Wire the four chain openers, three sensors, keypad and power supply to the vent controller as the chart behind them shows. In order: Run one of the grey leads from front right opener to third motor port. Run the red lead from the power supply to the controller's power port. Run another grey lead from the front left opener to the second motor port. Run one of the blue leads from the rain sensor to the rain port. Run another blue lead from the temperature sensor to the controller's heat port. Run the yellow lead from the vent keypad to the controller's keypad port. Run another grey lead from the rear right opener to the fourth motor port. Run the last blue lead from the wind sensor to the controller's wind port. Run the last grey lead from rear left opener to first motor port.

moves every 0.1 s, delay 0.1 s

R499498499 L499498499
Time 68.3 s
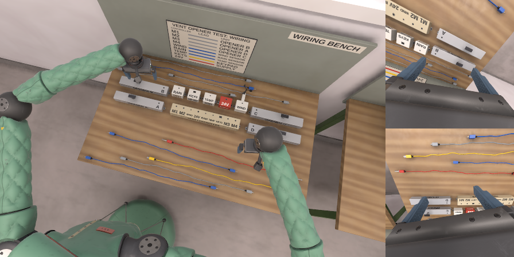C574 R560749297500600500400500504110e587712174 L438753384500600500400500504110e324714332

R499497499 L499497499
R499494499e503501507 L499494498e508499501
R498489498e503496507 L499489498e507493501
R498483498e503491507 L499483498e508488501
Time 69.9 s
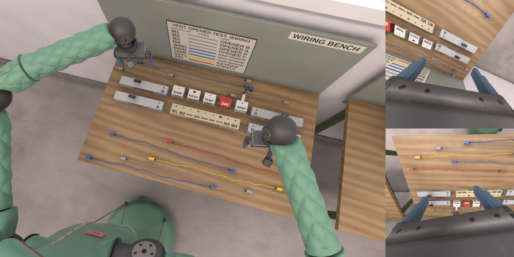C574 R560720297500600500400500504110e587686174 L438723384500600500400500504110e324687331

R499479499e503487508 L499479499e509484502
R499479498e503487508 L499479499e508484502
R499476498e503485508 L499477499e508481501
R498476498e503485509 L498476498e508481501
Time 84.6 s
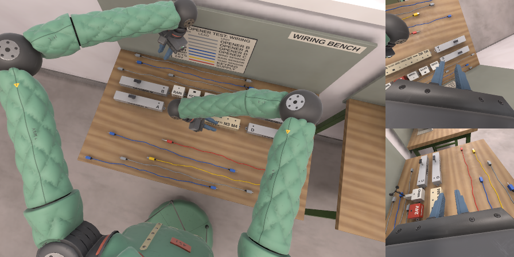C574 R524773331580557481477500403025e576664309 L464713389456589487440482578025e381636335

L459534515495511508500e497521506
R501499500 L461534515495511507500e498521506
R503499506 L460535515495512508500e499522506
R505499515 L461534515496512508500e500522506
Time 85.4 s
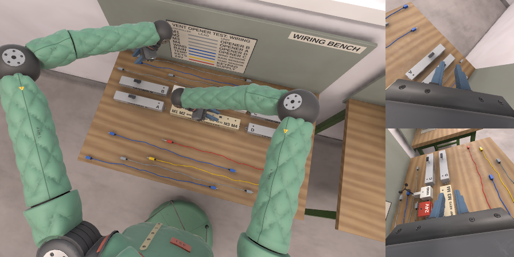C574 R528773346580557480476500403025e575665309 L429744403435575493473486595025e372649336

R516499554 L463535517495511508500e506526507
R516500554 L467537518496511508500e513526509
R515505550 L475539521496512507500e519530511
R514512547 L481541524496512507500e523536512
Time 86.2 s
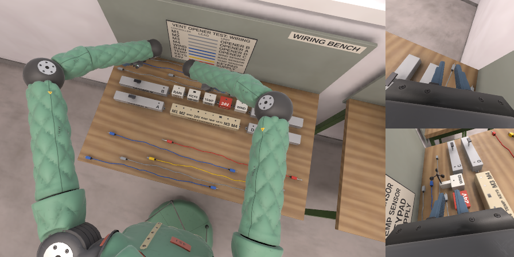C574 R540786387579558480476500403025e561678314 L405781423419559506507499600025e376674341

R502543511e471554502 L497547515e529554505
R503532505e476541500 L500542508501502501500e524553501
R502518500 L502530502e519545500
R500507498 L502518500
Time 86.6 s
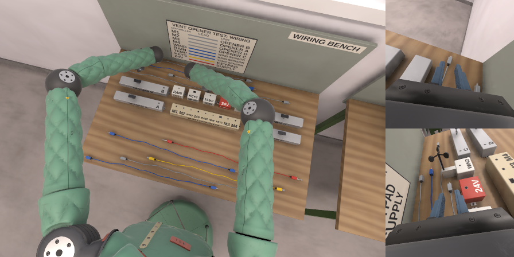C574 R540803392580557480476499403025e553695315 L404800429418557509511501599025e382693342

L502507499501500499500
hold
hold
hold
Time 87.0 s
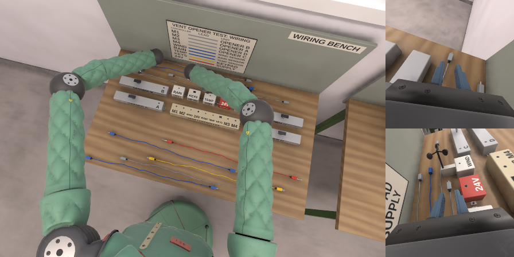C574 R540804392580557481477500403025e553697315 L404804429419557509511500599025e383698342

hold
L501498499
R501498498 L501497498
R502498498 L502496498
R502498498 L502496498
hold
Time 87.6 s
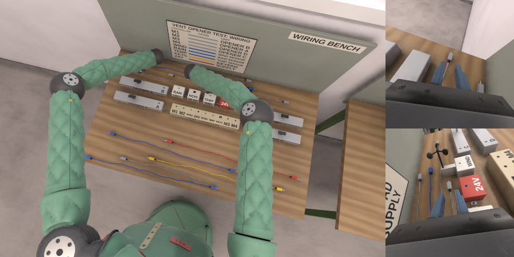C574 R540804392580557481477500403025e553697315 L404804430419557510511500599025e383698342

hold
R507504497500499500500e496520498 L492502500
R515510496e505527494 L484507501
R523515494500499500500e508528494 L477512503
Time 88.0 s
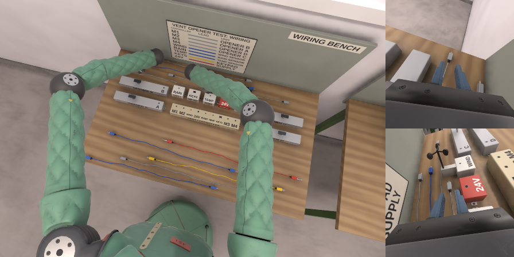C574 R541804392580557481477500403025e554698314 L403804430419558510511500599025e382698342

R527517493e505524495 L473515504500501500500
R522514494 L475515502
R516509495 L481510501e505522497
R508504496 L490505500e506523497
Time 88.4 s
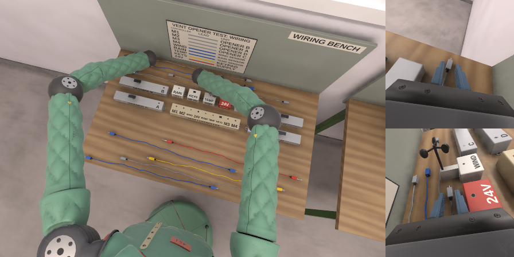C574 R551811390580557482478500402025e561703312 L393811431419557510512500599025e379702340

R504501498 L495502498e507522498
L499499498
hold
hold
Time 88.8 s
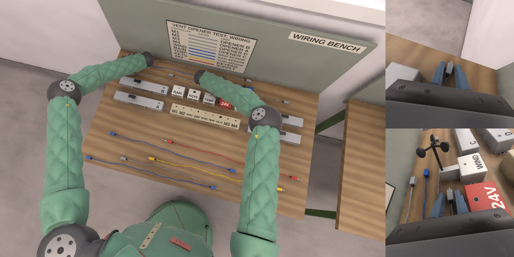C574 R553813390580557482478500402025e562704312 L389813432419558510512500599025e376706339

R501498498500500501475 L501498498500500500475
hold
hold
R500499498
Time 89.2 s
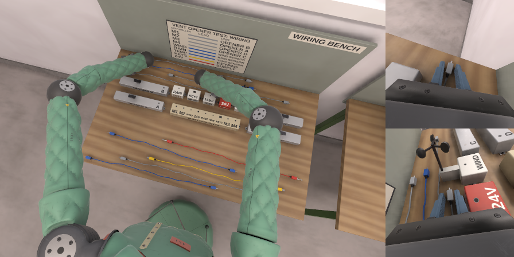C574 R553813390580558482478500402014e563703312 L390813432419558510512500599019e376706339

hold
L500498499
R501500499
L501499499
hold
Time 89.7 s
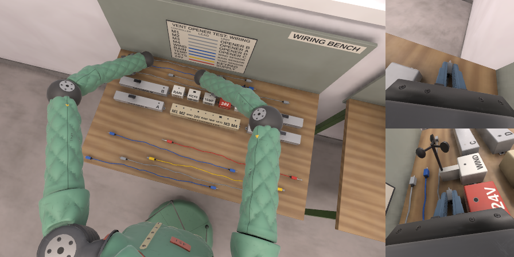C574 R553813390580558482478500402013e562703312 L389813432419558510512500599013e376706339

hold
R500492498 L501490498
R500481499 L502480498
R501465499 L504464498
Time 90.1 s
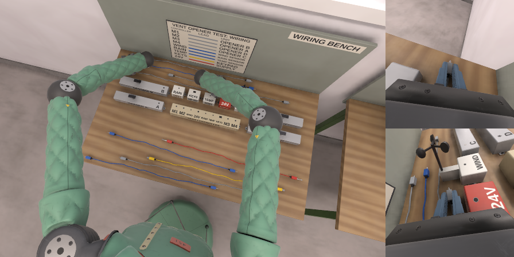C574 R553812390580558482478499402013e563703312 L390812432419558510512500599013e376705339

R501453497501500501500e507475501 L507452496500500499500
R503445497501500502500e509469501 L509445495499500498500
R505444496500500503500e512468498 L510443494499500497500
R507449491500501504500e517472495 L514448489499500497500
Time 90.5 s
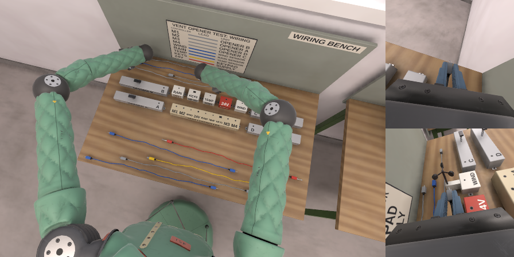C574 R553794390579559483479501402013e570688311 L392794431420559510513500599013e369694338

R510451486501501504500 L517451484499499497500
R514455478501501504500 L522455476499499496500
R517460472501501505500e531474485 L524459470499500495500e493482499
R519462469501501505500 L526461467499500495500e496483498
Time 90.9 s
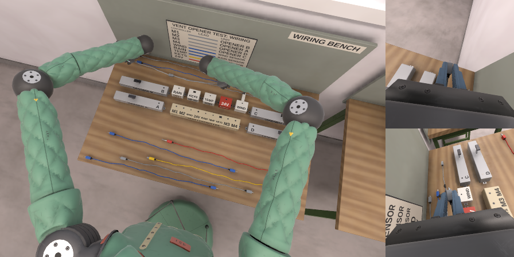C574 R557773384575564484479500402013e584671306 L399773424424564510513500599013e361682336

R520464467501501505500 L526464465498500495500e498488499
R522472464500501506500 L529472462498500494500e498494499
R524481462500500506500 L531480460498500494500e500498500
R526489460501500506500 L534489458498499494500e506501503
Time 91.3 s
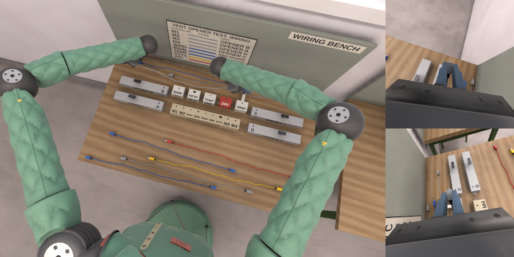C574 R565759370570570485478500402013e602658295 L411759410429570510514501599013e354674333

R529495457501501506500 L536496455498499494500e509497504
R530496456501501507500 L537497454498500494500e512491505
R530497456501501507500 L537496453499500493500e514493506
R529497455501501507500 L538497452499500493500e513500506
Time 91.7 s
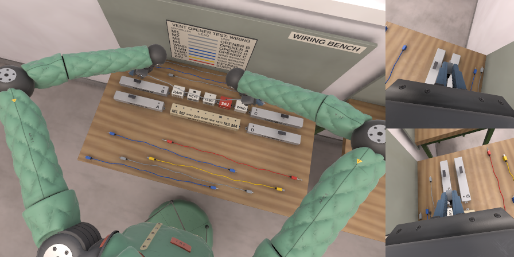C574 R577756353563577486478500402013e621653279 L426755392436576508514501599013e354670332

R528496456501500507500 L536497454498500493500e512504506
R528496457502500506500 L536497454498500493500e520492508
R528495457502501506500 L537497453498500493500e521488508
R527497457501501507500 L537497454498500493500e519497508
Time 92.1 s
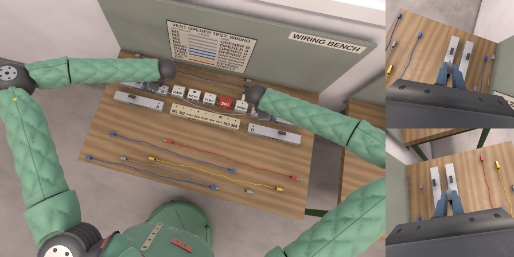C574 R590755334555583488478501402013e639653259 L442754372444582508515501599013e357666334

R527498457501500507500 L538499454498500492500e520508509
R519499462502500508500e527516452 L540500457497500491500e521510510
R510502468502501510500e525529455 L541504459497500489500e522512509
R503506474502501512500e519528461 L545508462497501487500e523516510
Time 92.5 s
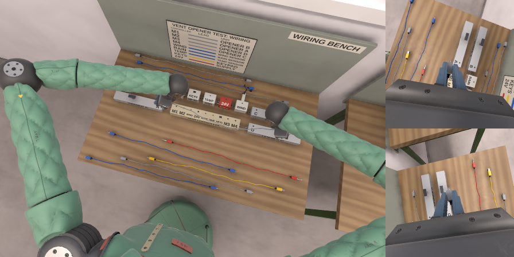C574 R600754317545589490478501403013e653656235 L458753353453588506516502599013e364666336

R496508479503500513500 L547510465497501486500e521519509
R491509481503500514500 L548512466496501485500e522523509
R490509481503501515500 L549512467496501484500e521531509
R490508485504501515500e508512474 L550511469497501484500e521535509
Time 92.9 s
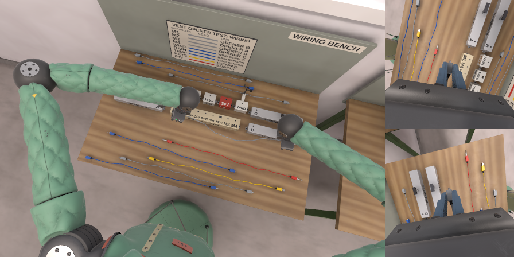C574 R600758307528596493477500403013e661666217 L478758338471596503518503598013e372672340

R489511490504500516500e506517477 L548513474497500484500e520532506
R487515501504500517500 L548517486497501482500e517532504
R486513515504500517500 L547515500496501481500e511529502
R483517524505501518500 L547519509496501480500
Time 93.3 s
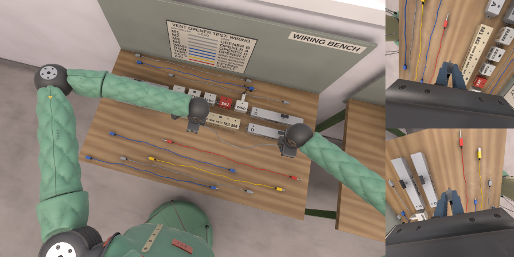C574 R596763303504600499476500403013e664671206 L499763328494600499520502598013e379684342

R481518530505501519500 L546520514496501479500
R481517532505500520500 L545518517496501479500
R481515534505500520500 L544516520497501479500
R482512539505501519500 L544514525497501479500e512534497
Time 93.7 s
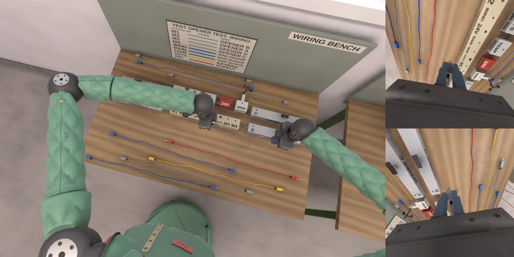C574 R589771315477597505476499403013e664676210 L519771334522597492523503597013e382698342

R481511543505501519500 L542512529497501480500
R483516542505501517500e490521535 L536516529497501482500
R486523536504501513500 L528523526498500485500
R489526526503501509500 L520528520499500489500
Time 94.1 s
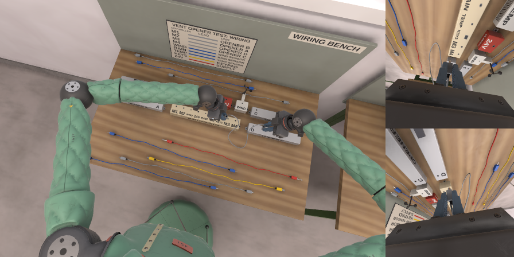C574 R582778333452587511475498403013e661683221 L537777345547587487525501597013e386711340

R492527515502500506500 L512528512499500494500
R496518507 L506519505500499497500
R498508502 L501508501
L499502499
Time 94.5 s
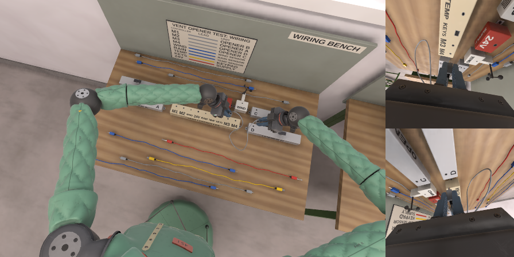C574 R579789341443581513475498403013e658691228 L543788352556582485525500597013e389722338

hold
hold
hold
hold
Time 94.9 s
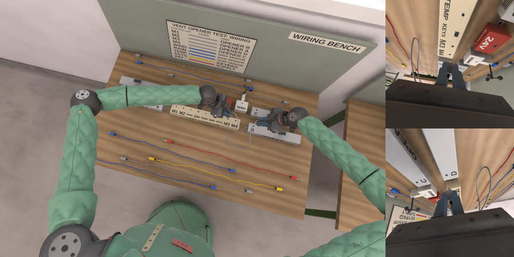C574 R579790341443581513475499403013e658692228 L543789352556582486525500597013e389722338

hold
R498498499 L498499499
R497498499 L497499499
R497498499
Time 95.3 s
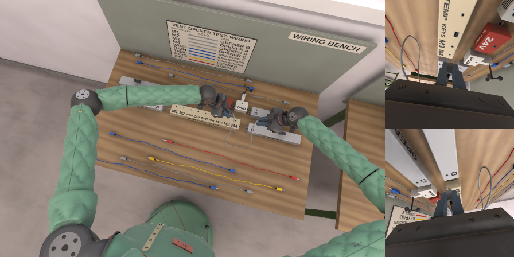C574 R579790341443581513475499403013e658692228 L543789352556582486525500597013e389722338

hold
hold
R499505499e496505509 L499505499
R499512499e495507511 L498512499
